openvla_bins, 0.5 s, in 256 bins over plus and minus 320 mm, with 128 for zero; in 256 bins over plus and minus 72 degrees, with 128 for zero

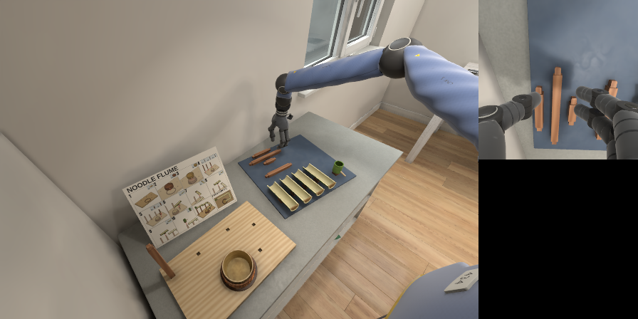R 217 -101 1234, -2 76 65, 49 57 -66, 52, tips 0 -38 177, 15 36 178, -15 37 178. Base. Camera 1678, -7 -72 -69

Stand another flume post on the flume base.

129 132 132 128 127 128 87 128 128 128 128 128 128 128 128 128 128 128 128
